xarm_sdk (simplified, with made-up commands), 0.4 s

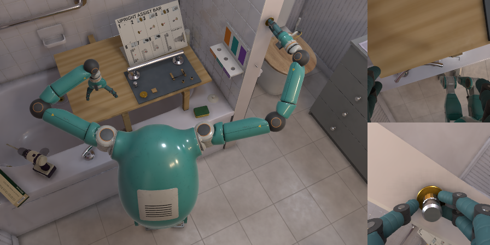R 520 -568 1326, 94 35 0, 21 -55 -81, 26, tips 0 -22 146, 12 21 146, -12 21 146. L 398 292 973, 0 0 -100, 1 -100 0, 126, tips 0 75 145, 12 -74 147, -12 -74 147. Base. Camera -623 -63 2329, 52 -5 -85, -6 -100 2
right.set_servo_cartesian([520.1, -568.4, 1325.6, -89.8, -36.0, -69.4])
right.set_gripper_position(174)
right.move_thumb(0.0, -22.2, 145.7)
right.move_index(11.5, 20.8, 146.4)
right.move_middle(-11.5, 20.8, 146.3)
left.set_servo_cartesian([398.0, 291.9, 973.0, 179.8, 0.0, 0.4])
left.set_gripper_position(850)
left.move_thumb(0.0, 75.1, 145.4)
left.move_index(11.5, -74.0, 146.6)
left.move_middle(-11.5, -74.0, 146.6)
base.move(0.0, 0.0, 0.0)

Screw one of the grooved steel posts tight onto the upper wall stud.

right.set_servo_cartesian([519.4, -567.5, 1324.6, 38.2, -89.5, -197.4])
right.set_gripper_position(172)
right.move_thumb(0.0, -22.1, 145.7)
right.move_index(11.5, 20.7, 146.4)
right.move_middle(-11.5, 20.9, 146.3)
left.set_servo_cartesian([397.9, 292.0, 972.9, 179.8, 0.0, 0.4])
base.move(-0.2, 0.0, 0.0)
